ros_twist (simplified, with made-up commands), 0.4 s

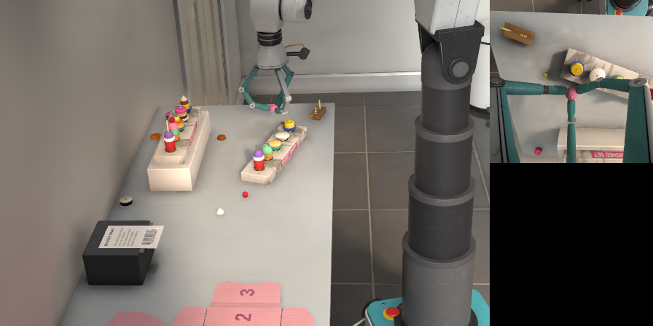R 298 -376 53, 0 0 -100, 69 73 0, 18, tips 0 -15 167, 13 7 167, -14 8 167. Base. Camera 589 1445 964, -10 -87 -49, -99 15 -8

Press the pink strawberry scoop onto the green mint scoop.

twist: {linear: {x: 0.068, y: 0.216, z: 0.070}, angular: {x: 0.00, y: 0.00, z: 0.06}}
gripper: {position: 0.003}
thumb: {thumb_x: 0.000, thumb_y: 0.000, thumb_z: 0.000}
index: {index_x: -0.002, index_y: 0.001, index_z: 0.001}
middle: {middle_x: 0.000, middle_y: 0.000, middle_z: 0.000}
cmd_vel: {linear: {x: 0.000, y: 0.000}, angular: {z: 0.000}}
